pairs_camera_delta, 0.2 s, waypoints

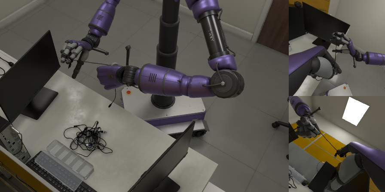R -442 -167 1824, -37 87 -34, -2 -37 -93, 168, tips 26 -18 216, 42 186 217, 11 183 219, -17 70 115, -37 68 105. L -177 -167 1774, 12 -24 96, 97 -18 -16, 0, tips 13 -87 212, 33 -77 215, 12 -79 110, -18 -75 98, -39 -73 89. Camera 2286, 2 -63 -78

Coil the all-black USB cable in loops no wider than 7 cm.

R: position x=+8 y=-15 z=+44 rotation rx=+4.0 ry=-2.6 rz=-0.1 thumb thumb_x=+0 thumb_y=+0 thumb_z=+0 index index_x=+1 index_y=+5 index_z=-2 middle middle_x=-2 middle_y=+3 middle_z=-1 ring ring_x=+0 ring_y=-1 ring_z=+0 little little_x=+0 little_y=+0 little_z=-1 | L: position x=+6 y=+2 z=+3 rotation rx=-7.8 ry=-0.8 rz=+4.1 thumb thumb_x=+15 thumb_y=-15 thumb_z=-6 index index_x=+1 index_y=+14 index_z=-6 middle middle_x=+0 middle_y=+1 middle_z=+0 ring ring_x=+0 ring_y=+0 ring_z=-1 little little_x=+1 little_y=-1 little_z=+0
